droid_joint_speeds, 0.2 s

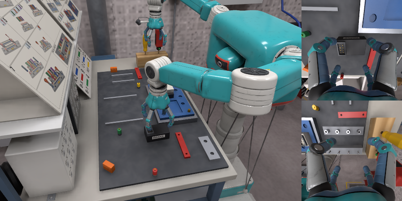R joints 94 85 -77 122 -71 88 12, 370 -310 199, 0 0 -100, -70 -71 0, 94, tips 0 -54 123, 54 0 123, 0 54 123, -54 0 123. L joints 91 53 -86 99 -82 78 -72, 473 189 95, 0 0 -100, -70 -72 0, 92, tips 0 53 123, 52 0 123, 0 -53 123, -52 0 123. Torso joints 458. Base. Camera 625 780 636, -17 -79 -60, -98 21 1

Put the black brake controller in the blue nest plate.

[0.00, 0.00, 0.00, 0.00, 0.00, 0.00, 0.00, 0.25, 0.000, 0.000, 0.000, 0.000, 0.000, 0.000, 0.000, 0.000, 0.000, 0.000, 0.000, 0.000, -0.04, -0.02, -0.02, -0.03, -0.03, -0.03, -0.02, 0.27, 0.000, 0.000, 0.000, 0.000, 0.000, 0.000, 0.000, 0.000, 0.000, 0.000, 0.000, 0.000, 0.000, 0.000, 0.000, 0.00]
